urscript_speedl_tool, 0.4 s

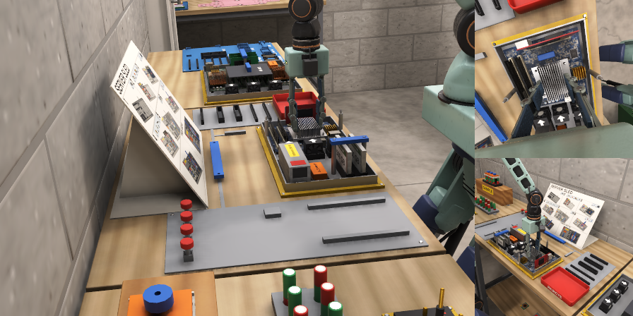R 144 460 1265, 0 100 0, 100 0 10, 47. Base. Camera 511, -2 40 92, 100 6 0

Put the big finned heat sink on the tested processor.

speedl(in_tool([0.000, 0.000, 0.000, 0.00, 0.00, 0.00]), a=5)
rq_move(141)
set_base([0.000, 0.000, 0.000])
